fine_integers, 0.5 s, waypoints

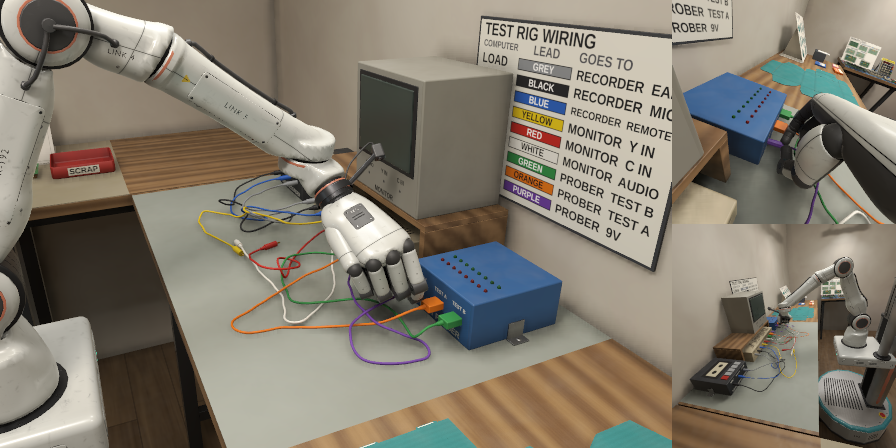R 659 -118 31, 34 -12 -93, -3 -99 12, 0, tips 20 57 153, 26 77 157, 9 63 90, -14 59 81, -31 59 73. Base. Camera 214 -801 519, 39 83 -40, 91 -42 0
65924,-11775,3135,29741,-70,5206,0,1992,5721,15296,2649,7663,15660,903,6324,8991,-1419,5919,8052,-3088,5925,7283,0,0,0

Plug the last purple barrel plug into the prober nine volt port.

66480,-11201,3214,29721,209,5114,0,2690,7525,14343,3016,5711,14400,904,6417,8935,-1420,6055,7954,-3053,5969,7191,20,17,2
